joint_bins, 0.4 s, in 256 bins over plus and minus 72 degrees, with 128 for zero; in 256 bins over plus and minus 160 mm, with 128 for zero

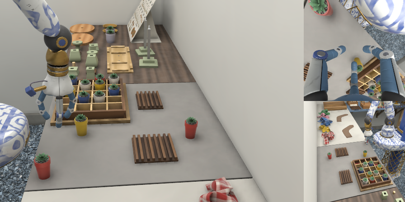R joints 28 13 44 140 -9 36 -79, 314 75 116, -10 4 -99, -21 97 6, 50, tips 0 -33 147, 28 16 147, -29 16 146. Torso joints 542. Base. Camera 477 -896 639, 12 89 -44, 99 -12 2

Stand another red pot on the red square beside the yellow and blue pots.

156 124 118 134 129 129 90 89 128 128 128 128 128 128 128 128 128 128 128 128 128
